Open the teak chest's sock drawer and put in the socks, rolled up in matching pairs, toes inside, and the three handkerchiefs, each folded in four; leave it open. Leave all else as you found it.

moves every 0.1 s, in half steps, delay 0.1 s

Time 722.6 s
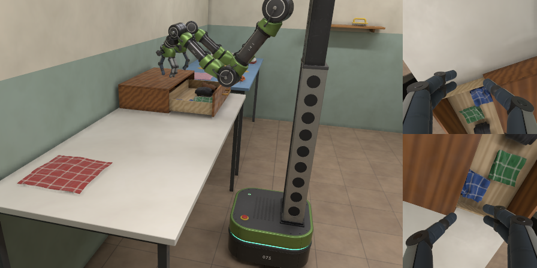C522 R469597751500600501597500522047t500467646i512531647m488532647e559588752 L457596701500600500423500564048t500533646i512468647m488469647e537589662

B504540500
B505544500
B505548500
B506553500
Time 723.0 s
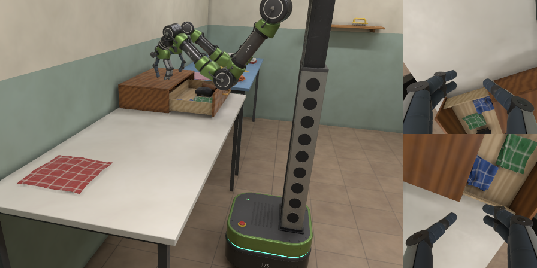C522 R463597735500600501597500522047t500467646i512531647m488532647e553588736 L451596685500600500423500564048t500533646i512468647m488469647e532589647

B506557500
B506560500
B506563500
B507566500
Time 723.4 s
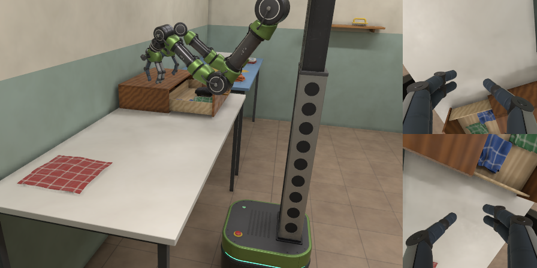C522 R455597712500600501597500522047t500467646i512531647m488532647e545588714 L443596662500600500423500564048t500533646i512468647m488469647e524589625

B508569500
B508571500
B508573500
B507574500
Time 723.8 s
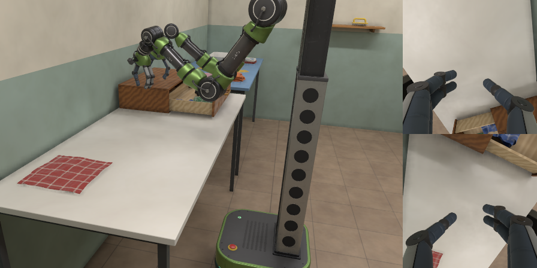C522 R445597684500600501597500522047t500467646i512531647m488532647e536588687 L433596634500600500423500564048t500533646i512468647m488469647e514589597

B507574501
B508575501
B508575500
B508574499
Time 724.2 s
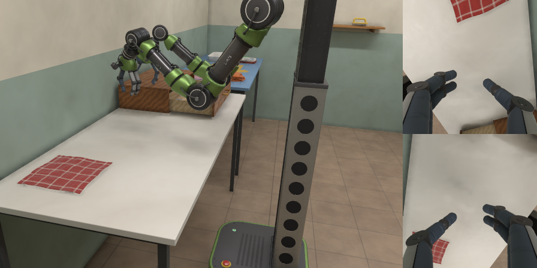C522 R434597654500600501597500523047t500467646i512531647m488532647e525588657 L422596604500600500423500564048t500533646i512468647m488469647e503589568

B508573500
B508573500
B508571500
B507569500
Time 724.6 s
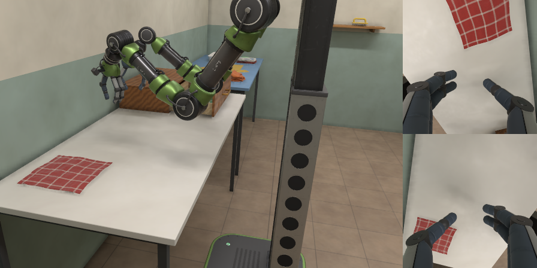C522 R423597625500600501597500522047t500467646i512531647m488532647e514588628 L411596575500600500423500564048t500533646i512468647m488469647e493589538

B507566501
B506563500
B506560500
B506557500
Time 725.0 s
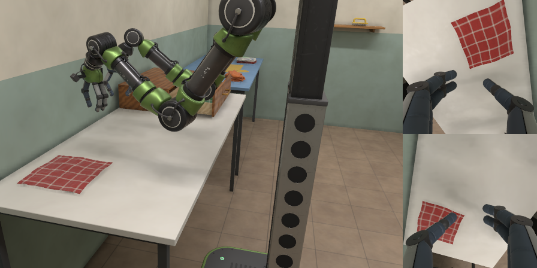C522 R414597598500600501597500523047t500467646i512531647m488532647e505588601 L402596548500600500423500564048t500533646i512468647m488469647e483589512

B506553500
B505548500
B505544500
B504539500
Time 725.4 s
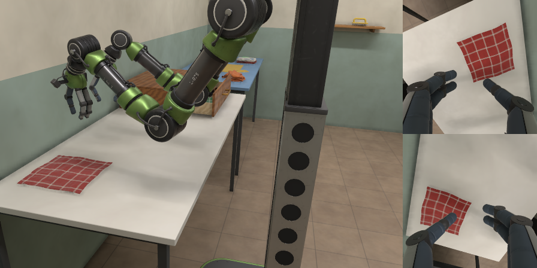C522 R407597578500600501597500523047t500467646i512531647m488532647e497588580 L395597528500600500423500564048t500533646i512468647m488469647e476589490

B504534500
B503529500
B503524500
B502519500
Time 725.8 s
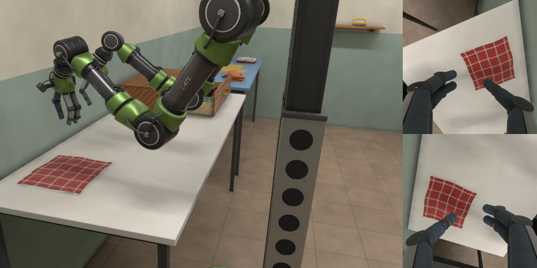C522 R402597565500600501597500523047t500467646i512531647m488532647e492588566 L390596515500600500423500564048t500533646i512468647m488469647e470589476

B501513500
B501508500
hold
hold
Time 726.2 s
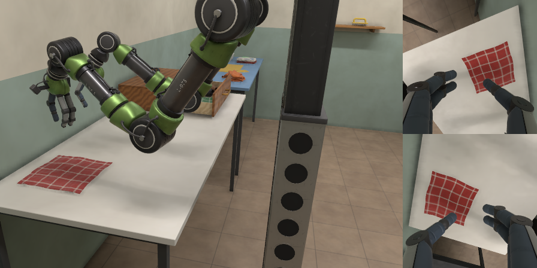C522 R400597560500600501597500523047t500467646i512531647m488532647e490588560 L388596510500600500423500564048t500533646i512468647m488469647e468589470

hold
hold
hold
hold
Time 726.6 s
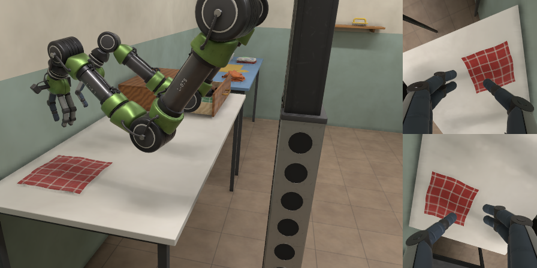C522 R400597561500600501597500523047t500467646i512531647m488532647e490588560 L388596511500600500423500564048t500533646i512468647m488469647e468589470

R496508501 L496508501
R491520504500502500500 L491520506
R482538509 L482538511500498500500
R474552510500504500500 L475552514
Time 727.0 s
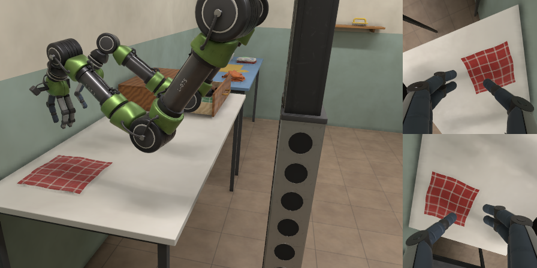C522 R399599561500600501598500522047t500467646i512531647m488532647e490588560 L387598511500600500423500564048t500533646i512468647m488469647e468589470

R468566512500504500500 L469566516500496500500
R466574512500506500500 L467574518500496500500
R466578512500506502500 L467580518500496502500
R468580512500506502500 L469582518500496502500
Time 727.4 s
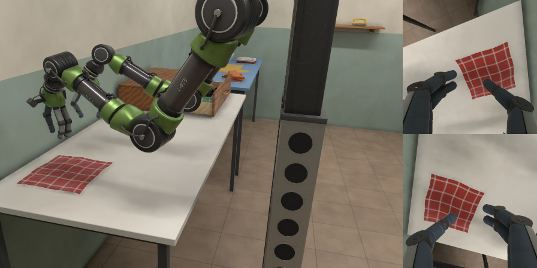C522 R394610563501600501598499520047t500467646i512531647m488532647e490588561 L382609514501600500422501562048t500533646i512468647m488469647e468588471

R470582511500506502500 L471584515500496502500
R472584511499506502500 L472584513500494502500
R474584510499506502500 L474586512
R476584510498506500500 L476586512500496502500
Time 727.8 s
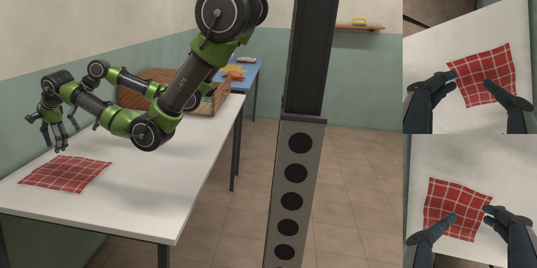C522 R388624565500600500599500516047t500467646i512532647m488532647e490588561 L377624517500600500420501560048t500533646i512468647m488469647e468588471

R477586508500506500500 L478588510500496500500
R479586507500506500500 L480588509502496500500
R483586504500506502500 L483588506502494501500
R484586504500506502500 L484586504500494502500
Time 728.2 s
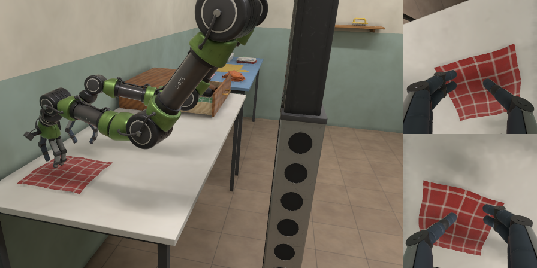C522 R384639566501600500599499513047t500467646i512532647m488532647e488587562 L372639518501600500419501558048t500533646i512468647m488469647e466587472

R488582503500508502500 L488582503500494502500
R492574502500508502500 L490574502500494502500
R494560501 L494562501
R498546500500504502500 L498546500500496502500
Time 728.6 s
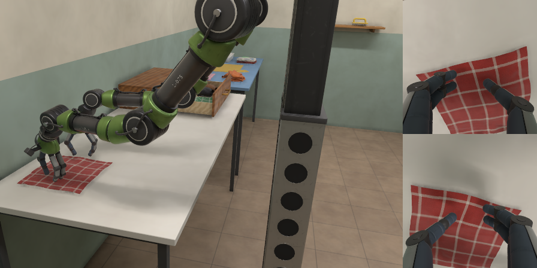C522 R381653567500600500600500508047t500467646i512532647m488532647e485585562 L370653519500600500417500555048t500533646i512468647m488469647e463585473

R500526500 L500526500
R502510500
hold
hold
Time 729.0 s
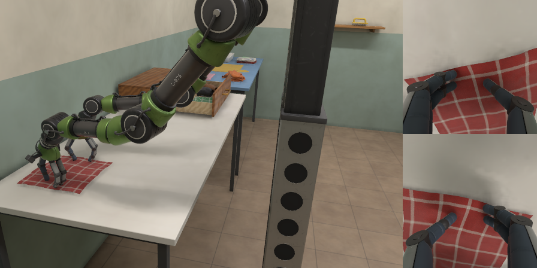C522 R381658567500600500600500507047t500467646i512532647m488532647e484584562 L369658519500600500416500554048t500533646i512468647m488469647e462584474

hold
hold
L502498500
L502498501
hold
hold
L502498500
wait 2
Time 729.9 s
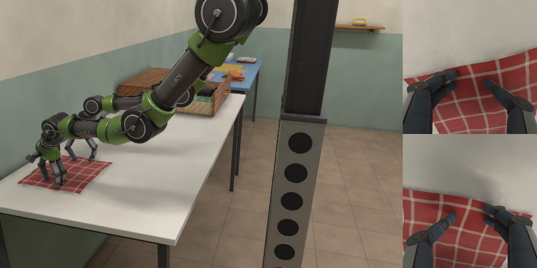C522 R381658567500600500600500507047t500467646i512532647m488532647e484584562 L369658519500600500416500554048t500533646i512468647m488469647e462583474

R502500500
R502502500 L502500500
R502504500 L502502500
R502504500 L502504500
R502506500 L502506500
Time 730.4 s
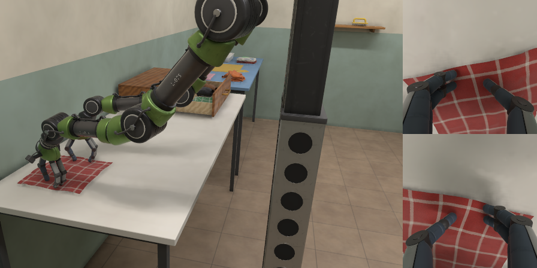C522 R381658567500600500600500507047t500467646i512532647m488532647e483584562 L369658519500600500416500554048t500533646i512468647m488469647e462583474

R502506500 L502506500
Rt500505500i500495500m500495500 Lt500495500i500505500m500506500
R504504499 Lm500506500
Rt500505500m500495500 Lt500495500i500505500
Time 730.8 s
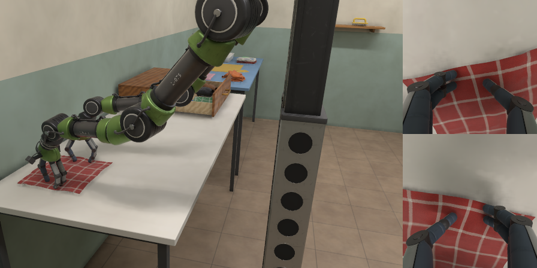C522 R381659567500600500600500507044t500469646i512530647m488530647e483583562 L369659520500600500416500554044t500531646i512470647m488470647e461583475

R501504498t500505500i500495500m500495500 Lt500495500i500505500m500506500
Rt500505500i500495500m500495500 L502502500t500495500i500505500m500506500
Rt500505500i500495500m500495500 Lt500495500i500505500
R504506499t500505500i500495500m500495500 Lt500495500i500505500m500505500
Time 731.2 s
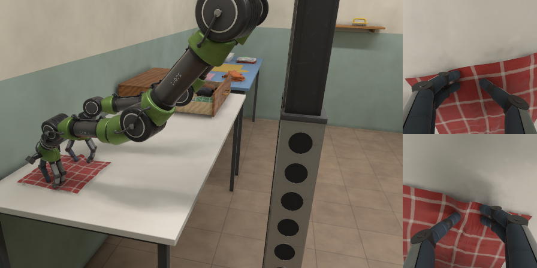C522 R381659567500600500600500507033t500475645i512525646m488525647e483583562 L369659520500600500416500554032t500525646i512475647m488477647e461583475

Rt500505500i500495500m500495500 Lt500495500i500505500m500505500
Rt500505500i500496500m500495500 Lt500495500i500505500m500505500
Rt500505500i500496500m500495500 Lt500495500i500505500m500505500
Rt500505500i500496500m500496500 L502504500t500495500i500505500m500505500
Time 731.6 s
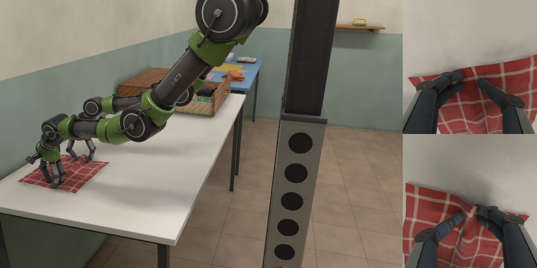C522 R381659567499600500600501507022t500481645i512519646m488520646e483583562 L369659520500600500416500554021t500519646i512481646m488482647e461583475

Rt500504500i500496500m500496500 Lt500495500i500505500m500505500
Rt500504500i500496500m500496500 L504504499t500495500i500505500m500505500
Rt500504500i500496500m500496500 Lt500495500i500504500m500505500
Rt500504500m500496500 Lt500495500i500504500m500505500
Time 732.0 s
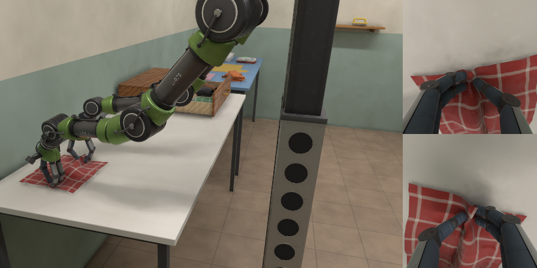C522 R381659567499600500600501507013t500485645i512515646m488515646e483583562 L369659520499600500416499554010t500514646i512486646m488488646e461583475

Rt500504501i500496501m500496501 L504506499500500498500t500495500i500504500m500505500
Rt500504501m500496501 Lt500495500i500504500m500505500
Rt500504500i500496500m500496500 Lt500495500i500505500m500505500
Rt500505500i500495500m500495500 L503504497t500495500i500505500m500505500
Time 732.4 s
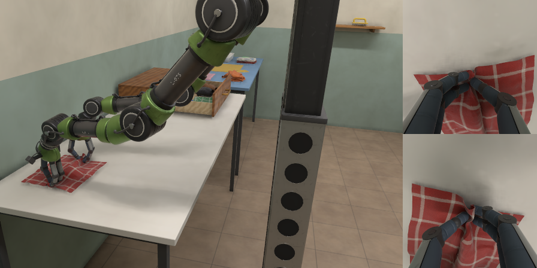C522 R381659567499600500600501507004t500490646i512511647m488511647e483583562 L369659520500600500416499554000t500509646i512490646m488493647e461582475

Rt500506500i500495500m500494500 Lt500499500i500505500m500505500
Ri500495500 Li500505500m500506500
Rt500500499i500494500m500494500 Lt500500499i500505500
Rt500500499i500493499m500492499 Li500506500m500502499
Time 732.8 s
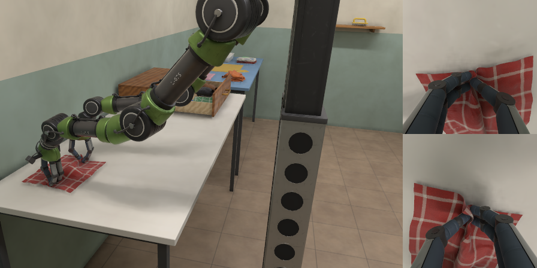C522 R381659567499600500600501507000t500492647i512508648m488508648e483583562 L369659520500600501416500554000t500509646i512495647m488496648e461582475

Ri500492499m500497499 Lt500494498i500502499m500504498
R504506501t500506498i500497498m500497498 L501504498t500489496i500504497m500506497
Rt500511496i500495497m500495497 Lt500486495i500506496m500509496
Rt500514495i500493496m500491496
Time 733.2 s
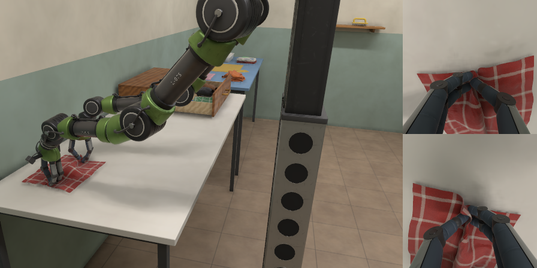C522 R381659567499600500600501507000t500490646i512505647m488506647e483583562 L369659520500600500416500554000t500509646i512496647m488496647e461582475

Rt500513494
Ri500491496 Lt500489495
L504504499
R504506499
L504504501
R503506497
L504504501
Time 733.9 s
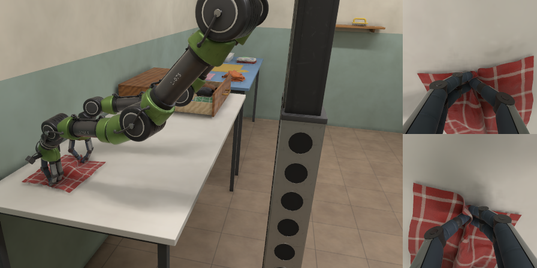C522 R381659567499600500600501507000t500491646i512506647m488506647e483583562 L369659520500600500416500554000t500508646i512496647m488496647e461582475

R503506497 L504504501
R503506497
L504504501
R503506497 L505504503
R503506495
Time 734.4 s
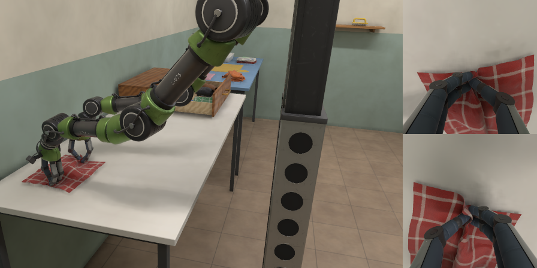C522 R380659566499600500600501507000t500491646i512506647m488506647e482583561 L369659520500600500416500554000t500508646i512496647m488496647e461582475

Rm500491496
Rt500512495 L504504501
R503504497 L505504503
hold
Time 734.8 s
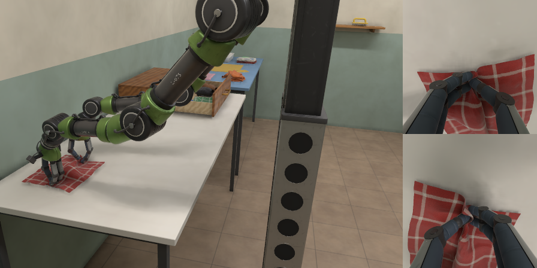C522 R380659566499600500600501507000t500492646i512506647m488505647e482583561 L370659521500600500416500554000t500508646i512496647m488496647e461582475

R505506497
hold
hold
hold
hold
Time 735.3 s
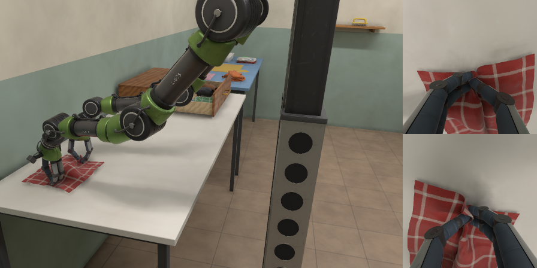C522 R380659566499600500600501507000t500492646i512506647m488505647e482583561 L370659521500600500416500554000t500508646i512496647m488496647e461582475

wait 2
L504502499
L502498500
L500496500498500499500t500493496i500504498m500505497
L498494500497502495500t500498498i500499499m500500498
L497494503t500506500i500491500m500491500
L495494503t500503500i500495500m500494500
L494496501t500510500i500488500m500488500
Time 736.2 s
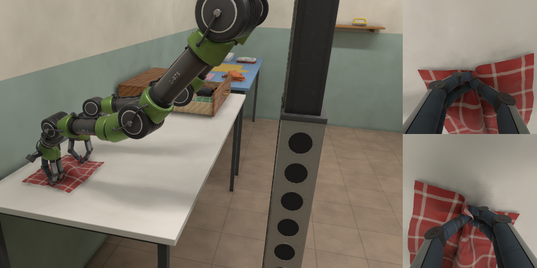C522 R380659566499600500600501507000t500492646i512506647m488505647e483583561 L369658521502600499416502555000t500508645i512494646m488495646e459581476

L494494501t500504500i500495500m500495500
L494496501t500508500i500492500m500492500
L494498501t500504500m500496500
L494498501t500506500i500494500m500494500
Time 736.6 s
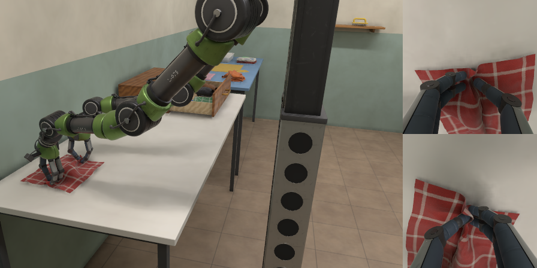C522 R380659566499600500600501507000t500492646i512506647m488505647e483583561 L368658522503600499416503555014t500516645i512485646m488485646e458579477

L494500501
L497498503t500506500i500494500m500494500
L497498503t500504500
L498502500
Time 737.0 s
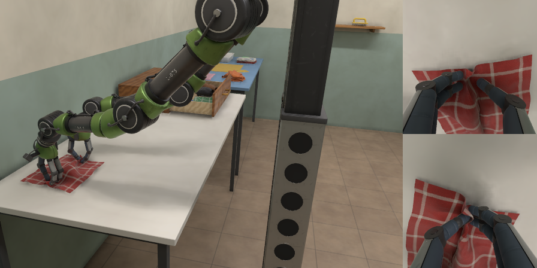C522 R380659566499600500600501507000t500492646i512506647m488505647e483583561 L367658522502600499416503555026t500522645i512479646m488480646e456577478

L500504500
hold
hold
hold
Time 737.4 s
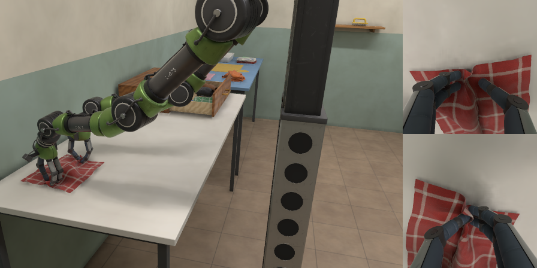C522 R380659566499600500600501507000t500492646i512506647m488505647e483583561 L366658522502600499416503555031t500525645i512476646m488477646e455577478

L502500500
hold
L502504500
L502504500
L501506498
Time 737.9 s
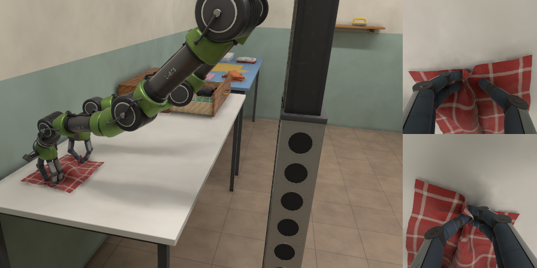C522 R380659566499600500600501507000t500492646i512506647m488505647e483583561 L366659522502600499416503555031t500524645i512476646m488477646e455576478

hold
L503504497t500497500i500504500m500504500
L505504497t500497501m500505500
L507504496t500497501i500504500
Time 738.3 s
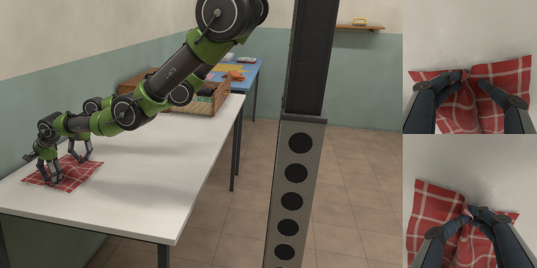C522 R380659566499600500600501507000t500492646i512506647m488505647e483583561 L366659522502600499416502555028t500523645i512477646m488478646e455576478

L512504497t500497500i500504500m500505500
L514506497t500496500i500504500m500505500
L514504497t500496500i500504500m500505500
L512504497t500496500i500504500m500505500
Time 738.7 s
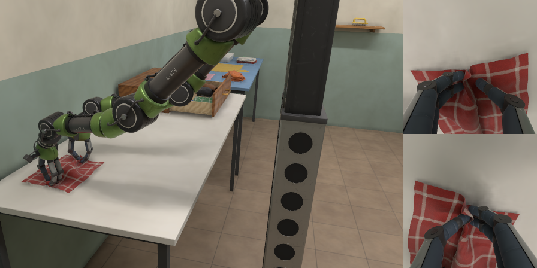C522 R380659566499600500600501507000t500492646i512506647m488505647e483583561 L367659522502600499416502555019t500519645i512482646m488484646e456577478

L512504497t500496500i500504500m500505500
L512506497i500504500m500505500
L512506497t500497500i500504500m500505500
L512504497t500497500i500504500m500505500
